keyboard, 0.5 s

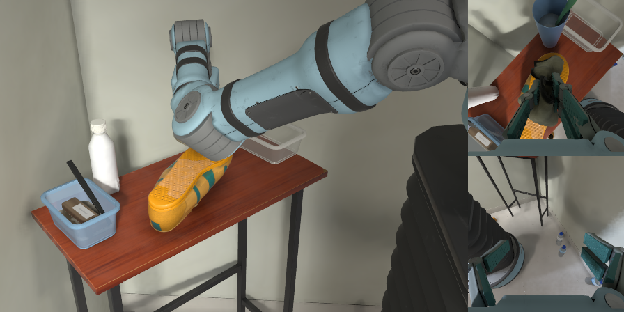R 729 632 854, -71 63 33, 45 4 89, 120. L -67 499 969, 2 92 40, 99 3 -13, 20. Camera 660, 0 51 86, 100 0 0

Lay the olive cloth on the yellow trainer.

L> a14 f38 s31 e9 x1
